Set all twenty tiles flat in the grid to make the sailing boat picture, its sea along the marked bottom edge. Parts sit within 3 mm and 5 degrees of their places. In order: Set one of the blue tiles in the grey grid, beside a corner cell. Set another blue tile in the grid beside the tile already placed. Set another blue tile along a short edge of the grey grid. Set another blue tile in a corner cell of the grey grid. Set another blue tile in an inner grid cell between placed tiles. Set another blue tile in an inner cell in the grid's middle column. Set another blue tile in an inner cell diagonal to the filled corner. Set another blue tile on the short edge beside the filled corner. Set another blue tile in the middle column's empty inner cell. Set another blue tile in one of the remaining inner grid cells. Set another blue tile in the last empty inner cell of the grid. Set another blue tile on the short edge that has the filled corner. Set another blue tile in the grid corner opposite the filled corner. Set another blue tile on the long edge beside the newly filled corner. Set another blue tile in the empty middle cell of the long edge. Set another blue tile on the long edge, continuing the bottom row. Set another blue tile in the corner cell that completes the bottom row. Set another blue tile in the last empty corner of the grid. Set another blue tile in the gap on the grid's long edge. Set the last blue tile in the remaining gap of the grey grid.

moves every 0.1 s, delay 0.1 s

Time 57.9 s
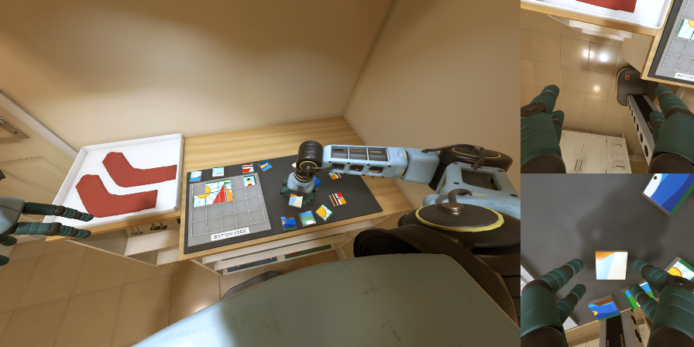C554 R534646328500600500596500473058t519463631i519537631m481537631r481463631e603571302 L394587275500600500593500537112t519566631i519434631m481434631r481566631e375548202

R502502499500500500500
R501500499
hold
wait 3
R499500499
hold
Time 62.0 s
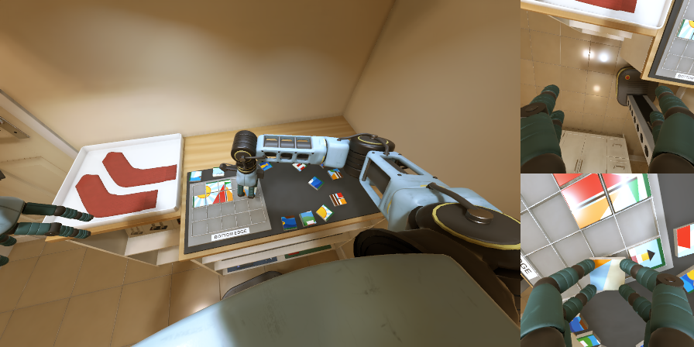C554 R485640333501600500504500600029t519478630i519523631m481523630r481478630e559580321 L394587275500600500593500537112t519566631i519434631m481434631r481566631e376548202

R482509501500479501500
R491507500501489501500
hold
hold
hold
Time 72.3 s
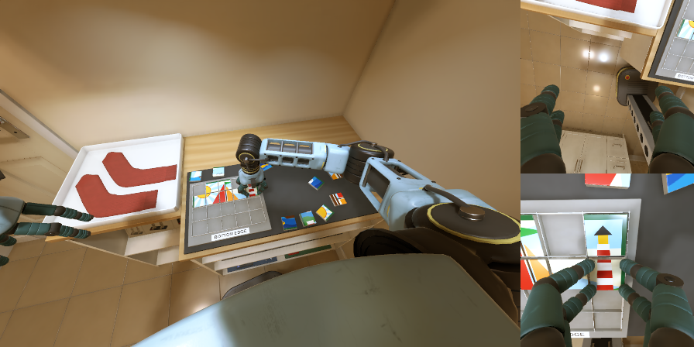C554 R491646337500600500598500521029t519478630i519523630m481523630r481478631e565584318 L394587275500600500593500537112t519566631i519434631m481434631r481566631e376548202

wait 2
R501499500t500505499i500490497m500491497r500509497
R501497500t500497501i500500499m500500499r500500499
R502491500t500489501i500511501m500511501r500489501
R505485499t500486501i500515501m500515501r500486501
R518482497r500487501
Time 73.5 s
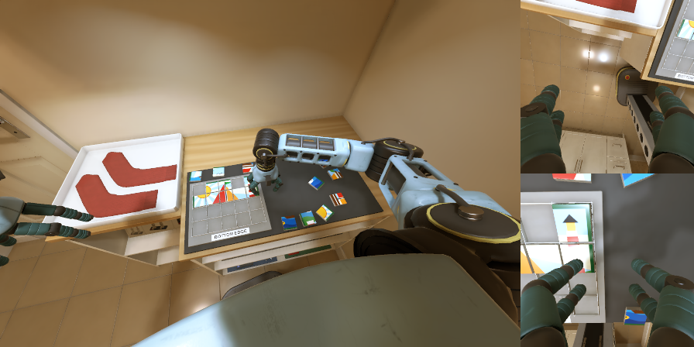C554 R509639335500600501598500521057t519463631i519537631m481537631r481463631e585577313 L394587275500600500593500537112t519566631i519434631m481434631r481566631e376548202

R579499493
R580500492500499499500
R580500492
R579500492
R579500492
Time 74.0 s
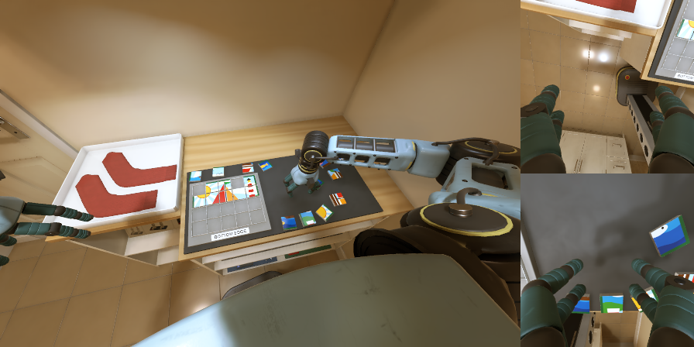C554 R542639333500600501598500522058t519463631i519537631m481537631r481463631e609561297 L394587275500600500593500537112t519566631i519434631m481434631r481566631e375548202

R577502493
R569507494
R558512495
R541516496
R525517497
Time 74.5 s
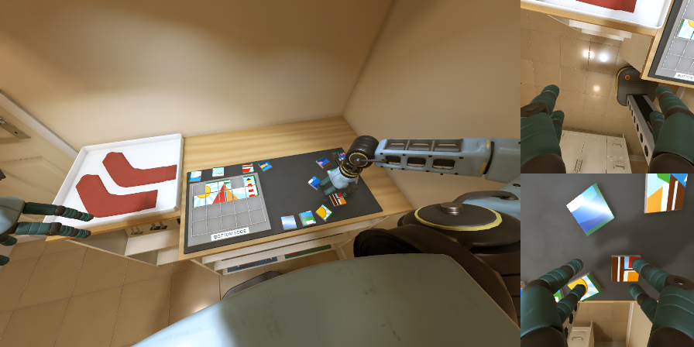C554 R571642331500600501598500522058t519463631i519537631m481537631r481463631e616545284 L394587275500600500593500537112t519566631i519434631m481434631r481566631e375548203

R512513498
R505506499
hold
hold
hold
hold
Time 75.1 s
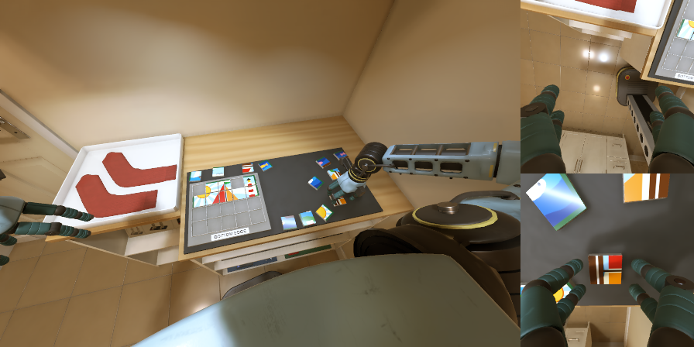C554 R575646330500600501598500522058t519463631i519537631m481537631r481463631e616545284 L394587275500600500593500537112t519566631i519434631m481434631r481566631e375548202

hold
R499500499
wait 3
R499504499t500505500i500495500m500495500r500505500
R499508499499500500500
R499510499t500505500i500495500m500495500r500505500
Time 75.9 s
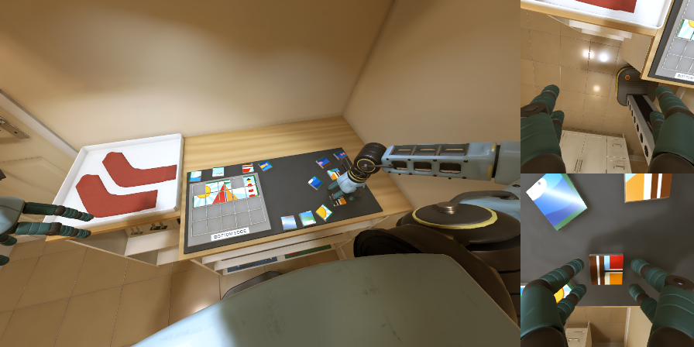C554 R575648330500600500598500522051t519467631i519534631m481534631r481466631e616546285 L394587275500600500593500537112t519566631i519434631m481434631r481566631e375548202

R499509499t500505500i500495500m500495500r500505500
R500506499t500505500i500495500m500495500r500505500
R500504499t500505500i500495500m500495500r500505500
Rt500506500i500494500m500495500r500506500
Rt500501500i500499500m500499500r500501500
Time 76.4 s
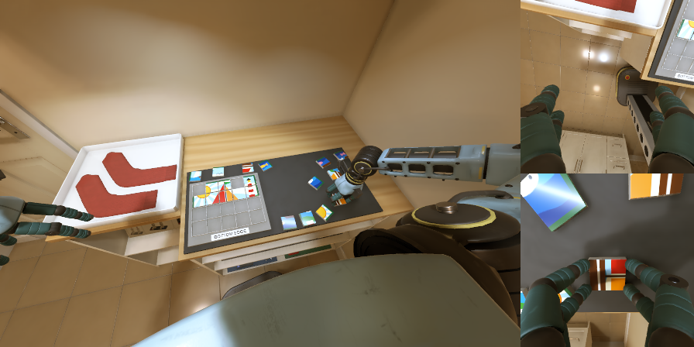C554 R575650330500600500598500522040t519473632i519529631m481529631r481472632e616548286 L394587275500600500593500537112t519566631i519434631m481434631r481566631e375548202

Rt500504499i500494499m500494499r500506499
Rt500506498i500490498m500490498r500509498
hold
Rm500492498r500508498
Rt500506499i500491498m500492498r500509498
R500501499t500505499i500491498m500491498r500508498
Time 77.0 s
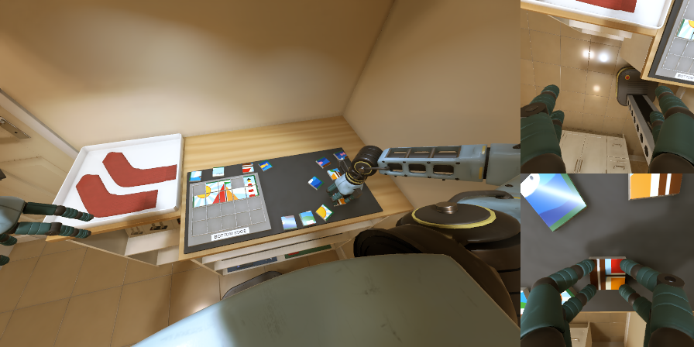C554 R575650330500600500598500522029t519478630i519523630m481523630r481478630e616548286 L394587275500600500593500537112t519566631i519434631m481434631r481566631e375548203

R500495499t500506499i500490498m500490498r500510498
R499487499500499500500t500507499i500489497m500489497r500511497
R491478499500496500500
R480473497500491500500
R462476495500484500500
R446481493500478501500
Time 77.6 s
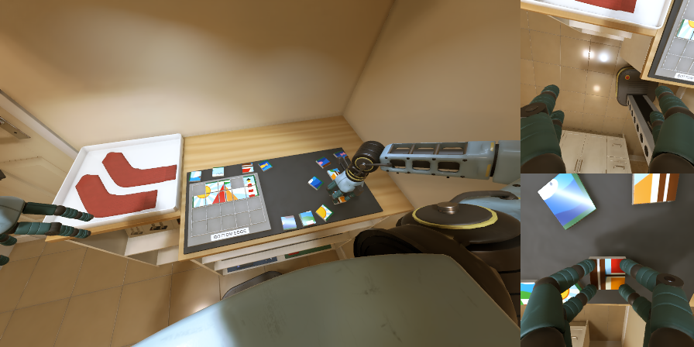C554 R571643330501600500596500528029t519478631i519523631m481523631r481478631e616546285 L394587275500600500593500537112t519566631i519434631m481434631r481566631e375548202

R434489493500472501500
R427495492500469500500
R425498492500468500500
R423499491500468500500e464549541
R423499491500468501500
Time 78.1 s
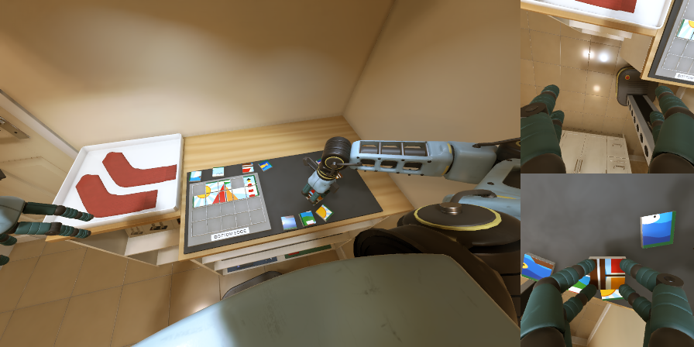C554 R542640326501600499576500565029t519478631i519523631m481523631r481478631e607564299 L394587275500600500593500537112t519566631i519434631m481434631r481566631e375548202

R423499491501468501500
R423499491501467501500
R424499491500467501500
R423499490500468501500
R424499490500468501500
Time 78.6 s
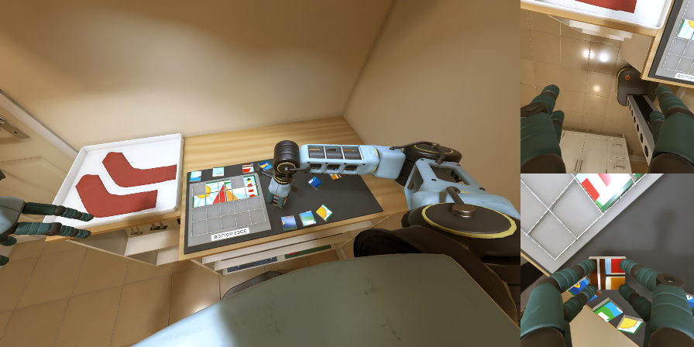C554 R509640323501600500537500593029t519478631i519523631m481523631r481478631e582580314 L394587275500600500593500537112t519566631i519434631m481434631r481566631e376548202

R424499490500468501500
R426500491500468501500
R433503492501471501500
R443505493501476501500
R459508494500482501500
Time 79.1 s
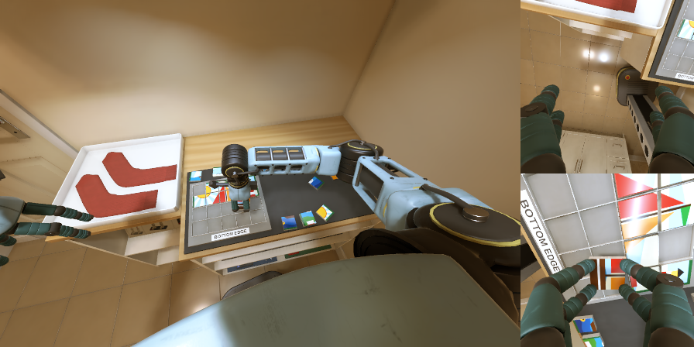C554 R478640319501600500493500600029t519478631i519523631m481523631r481478631e552584320 L394587275500600500593500537112t519566631i519434631m481434631r481566631e376548202

R473510496500488502500
R487508498
R495504499
hold
hold
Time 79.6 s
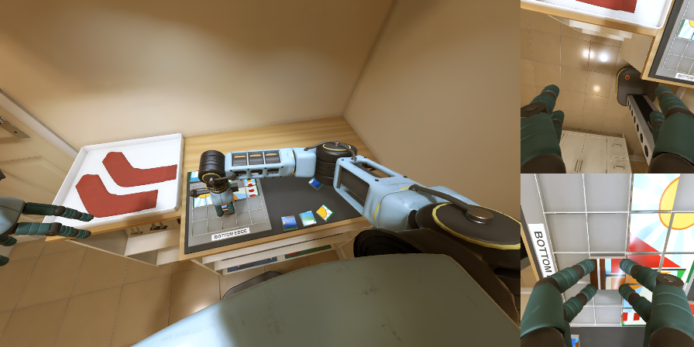C554 R469643318500600500479500598029t519478631i519523631m481523631r481478631e545584319 L394587275500600500593500537112t519566631i519434631m481434631r481566631e376548202

R501500500500500500500
hold
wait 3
R502499499
R503499500
hold
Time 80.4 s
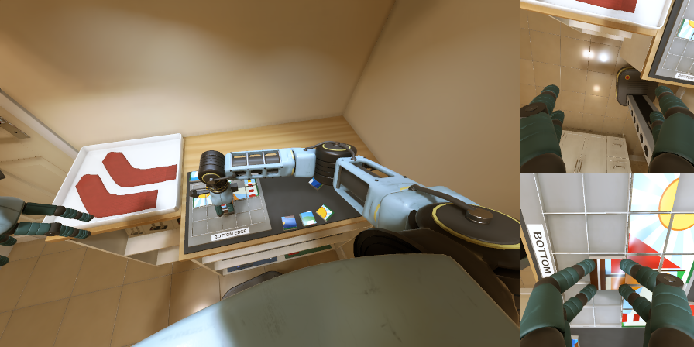C554 R469643318500600500479500598029t519478631i519523631m481523631r481478631e545584319 L394587275500600500593500537112t519566631i519434631m481434631r481566631e376548202

hold
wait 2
R501502499
R501505498
R501507498
R501507499501500500500
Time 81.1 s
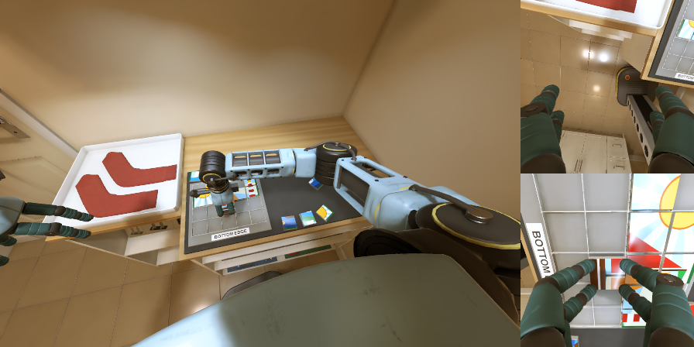C554 R469644318500600500479500598029t519478631i519523631m481523631r481478631e545585319 L394587275500600500593500537112t519566631i519434631m481434631r481566631e376548202

R501506499
R501505499
R501503499
hold
hold
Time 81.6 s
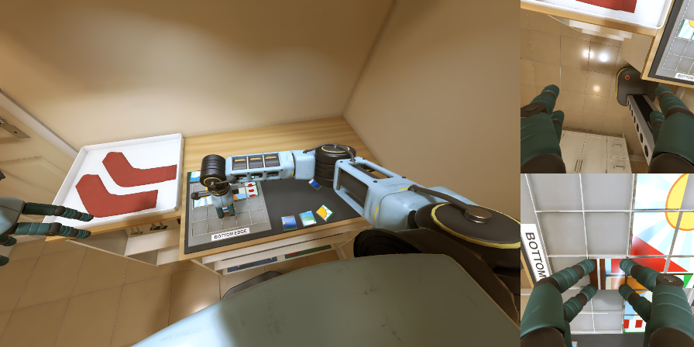C554 R469647318500600501479499598029t519478631i519523631m481523631r481478631e545585318 L394587275500600500593500537112t519566631i519434631m481434631r481566631e376548202

R501499500
R501497500t500501499i500495498m500495498r500505498
R503491500t500492500i500506500m500506500r500494500
R506484501500502500500t500486501i500513501m500513501r500486501
R519481506500507500500t500486501i500515501m500515501r500485501
R534482512500513500500t500492500
R552487518500519500500i500505500m500505500r500495500
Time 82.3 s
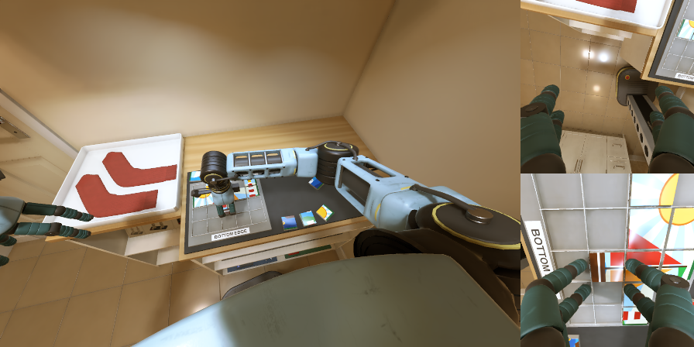C554 R472642320500600501483499599053t519465631i519534631m481534631r481466631e551583320 L394587275500600500593500537112t519566631i519434631m481434631r481566631e376548202

R565493523500524500500
R573497526499527500500
R577499527499528500500e568490486
R579499528500529499500
R579500528500529499500
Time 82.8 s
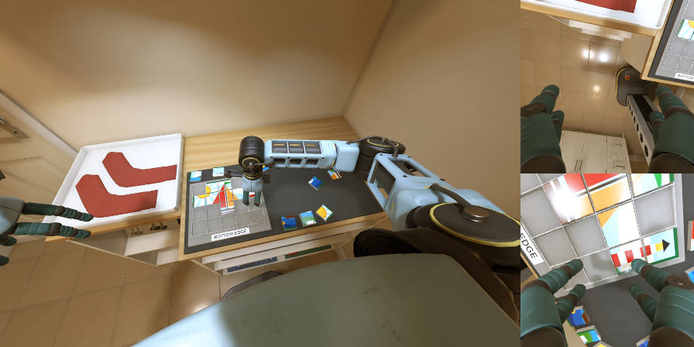C554 R500639330499600500519500598058t519463631i519537631m481537631r481463631e578579316 L394587275500600500593500537112t519566631i519434631m481434631r481566631e376548202

R579500528500529499500
R578500528500529499500
R578499528500530499500
R578500528500530499500
R578499528500529499500
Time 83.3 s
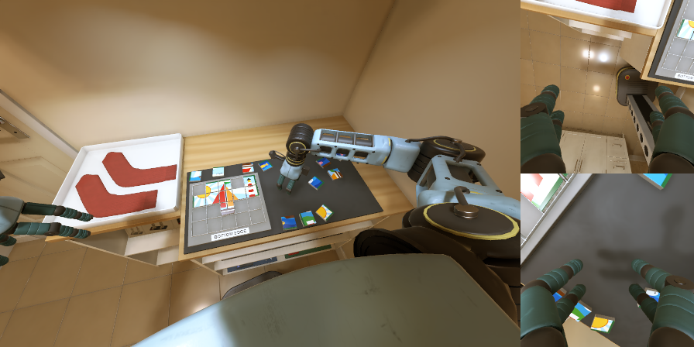C554 R533639343500600500559500581058t519463631i519537631m481537631r481463631e600568305 L394587275500600500593500537112t519566631i519434631m481434631r481566631e375548202

R578499528500529500500
R578500528500529500500
R576502527501528499500
R569507524501526499500
R559512520501522499500
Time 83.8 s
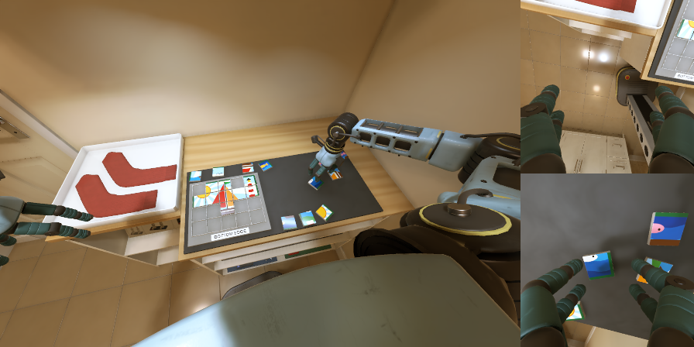C554 R565640355500600500587500549058t519463631i519537631m481537631r481463631e609559297 L394587275500600500593500537112t519566631i519434631m481434631r481566631e375548202

R542516515500516499500
R526518509500509499500
R512513504
R505506500501502500500
hold
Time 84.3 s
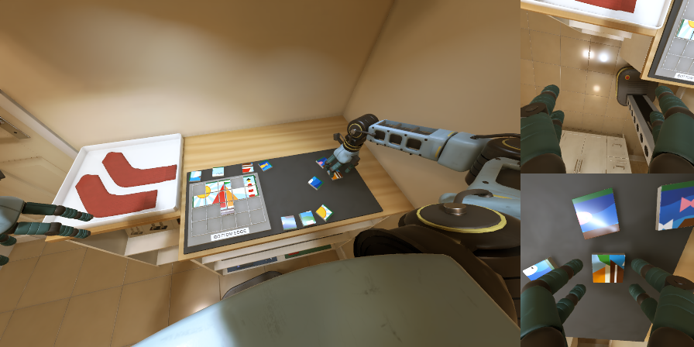C554 R580646360500600499595500532058t519463631i519537631m481537631r481463631e609560297 L394587275500600500593500537112t519566631i519434631m481434631r481566631e375548202

R500500498
hold
hold
hold
hold
R499499499
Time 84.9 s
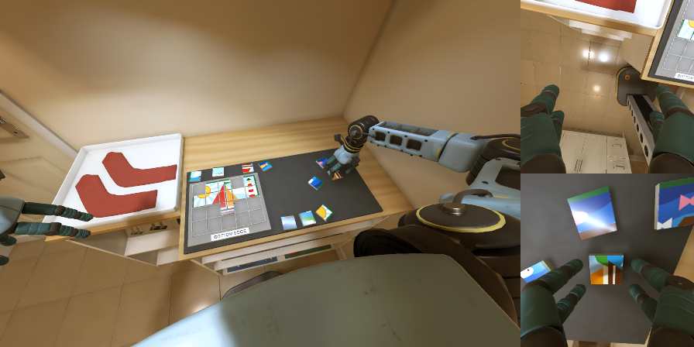C554 R580646360500600500595500531058t519463631i519537631m481537631r481463631e609560296 L394587275500600500593500537112t519566631i519434631m481434631r481566631e375548202

hold
R499499499
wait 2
R499504499t500505500i500495500m500495500r500505500
R499508499
R499510499500501499500t500505500i500495500m500495500r500505500
R500509499t500505500i500495500m500495500r500505500
